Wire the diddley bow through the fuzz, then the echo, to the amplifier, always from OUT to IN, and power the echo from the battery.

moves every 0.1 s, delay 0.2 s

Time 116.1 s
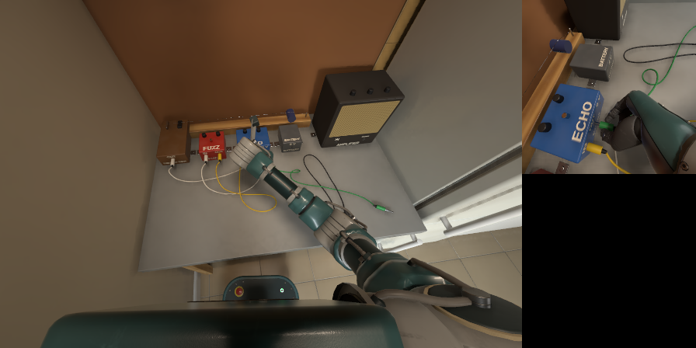C559 R496655364460575554590542508005t514534624i515562626m507545563r490543556l478541551e551622280 E499559

Rt500498501m500500502r500499502l501498503
R500500498t500498501m500499504r500498506l501498505
R501501492501499500500m499499507r500499504
R502502487503499500500r500499506
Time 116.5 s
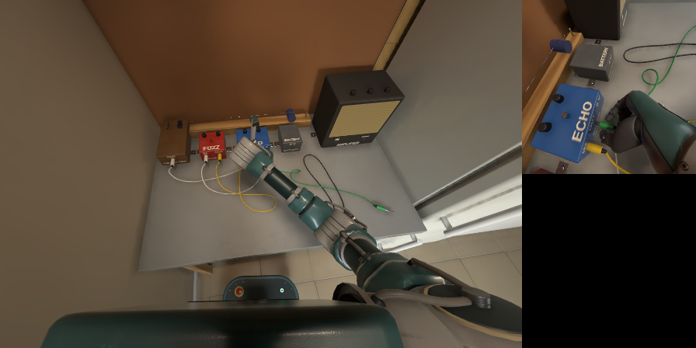C559 R496655364460574554590542508010t515530624i515565625m507545565r490542557l478540552e551622280 E499559

R502502485504499500500m500501504r500499505l500500502
R501502486503499501500m500500502r500499503
R500501491m500500502r500500502l500500502
R499500497501500500500m500500502e504500500
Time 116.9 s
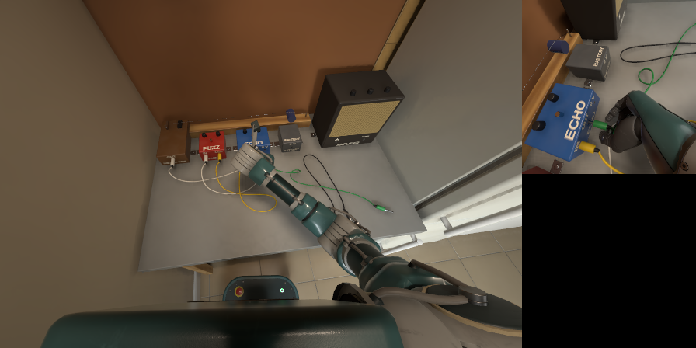C559 R497656360460573556590542511011t514529625i515565625m506544571r490540564l479539557e553624276 E499559

Rm500500502l500500502
hold
hold
hold
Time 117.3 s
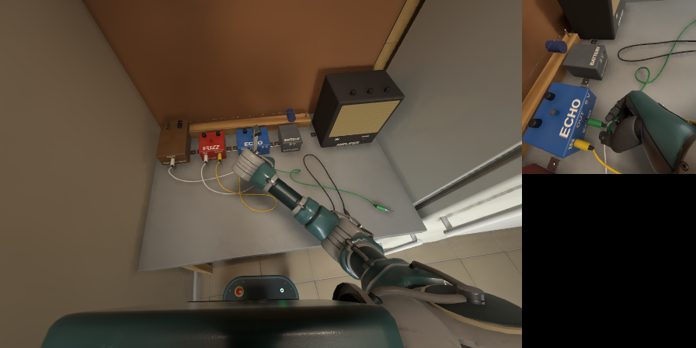C559 R498656358459572557590542512011t514529625i515565625m506544574r490540566l478539559e555624275 E499559

Rt500506500i500496500
R500500500
Rt500506500i500495500
Rt500505500i500495500
R499499500t500505500i500495500
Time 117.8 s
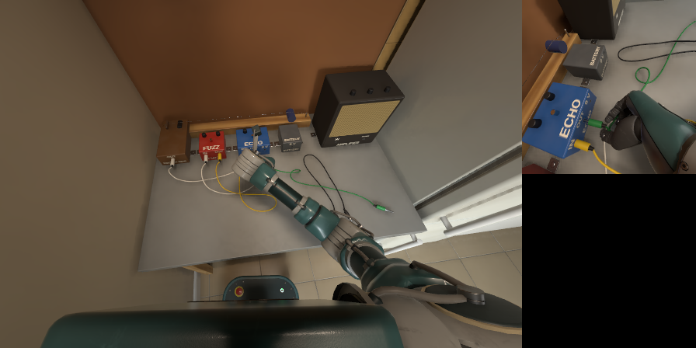C559 R498656359459572556590542512004t515534625i515562625m506544574r490540566l478539560e555624275 E499559

Rt501506500i501495500
Rt501506500i501495500
R499500500t501508499i500499499
R499500501t501509497i501493497
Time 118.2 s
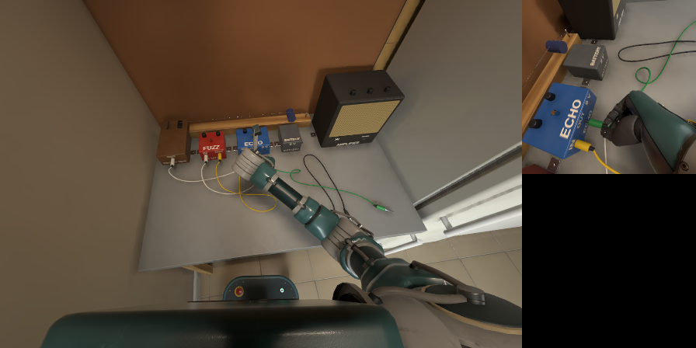C559 R498656359459572556590542512000t514538625i516557626m506544574r490540566l478539560e555624275 E499559

Rt502521492i503481492m500500497r500500498l501501498
R498499503t504530486i506470487r500500497
R497498505t505533484i507468484m500500497l501500497
R497498507m500500497r500500497l500500498
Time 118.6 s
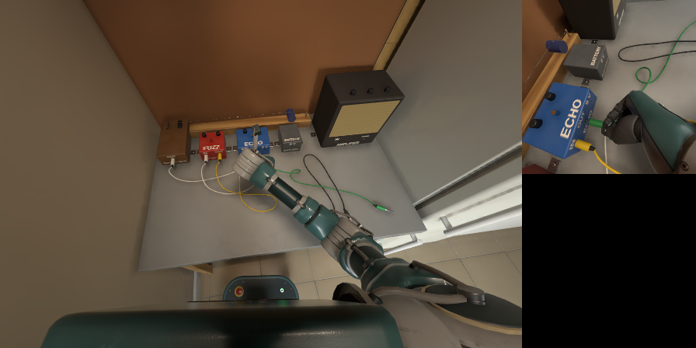C559 R498656359459572556590542512000t514540625i516556626m506544573r490540565l479539558e555624276 E499559

R497498508m500500497r500500497l500500498
R496498510m500500497r500500497l500500498
R496498512m500500497r500500497l501501498
R496498513
